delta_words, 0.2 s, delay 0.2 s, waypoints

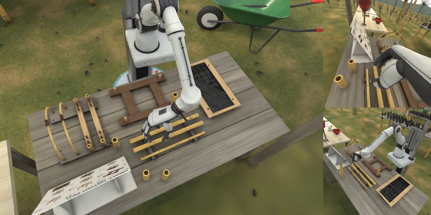R 35 992 376, -3 93 -38, -100 -1 4, 49, tips 22 31 177, 33 102 178, 9 101 178, -14 57 94, -30 55 84. Base. Camera 1189, 5 87 49, 100 -6 0

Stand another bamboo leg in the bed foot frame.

R left 30 down 17 near 93 tipnear 2 cw 6 open 1t500500500i500500500m500500500r500500500l501500500 B500500500
